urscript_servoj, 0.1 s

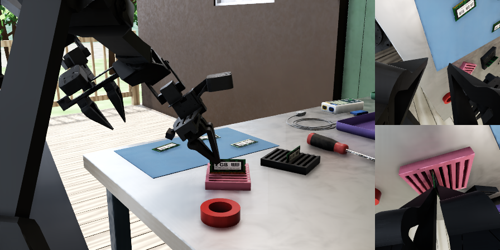R joints 54 33 78 -36 69 97, 450 -128 46, 48 -28 -83, 50 86 0, 3. L joints 69 15 96 -27 51 -30, 300 45 99, 46 -19 -87, 80 -34 49, 30. Camera 101 -770 313, 40 88 -26, 91 -42 -2
servoj([0.9373, 0.5834, 1.3607, -0.6288, 1.2020, 1.6991]) # right
rq_move(245) # right
servoj([1.2074, 0.2549, 1.6820, -0.4788, 0.8904, -0.5164]) # left
rq_move(139) # left

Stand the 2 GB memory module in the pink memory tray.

servoj([0.9378, 0.5863, 1.3635, -0.6294, 1.2014, 1.7014]) # right
rq_move(255) # right
